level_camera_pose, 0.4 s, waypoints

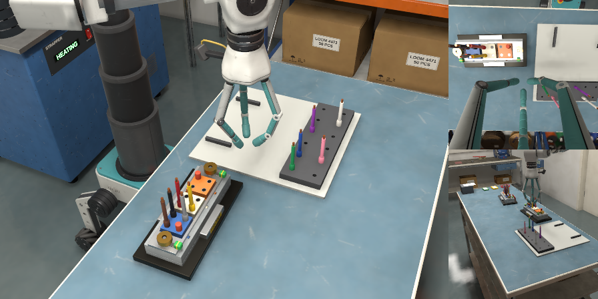R 15 598 689, 0 100 0, 82 0 57, 20, tips 0 -17 200, 14 8 200, -14 8 199. Base. Camera 754, -3 67 74, 100 5 0
R504649422500600500582500557020t500500500i500500500m500500500 B500500500

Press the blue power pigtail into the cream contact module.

R531657444500600500583500556020m499500500
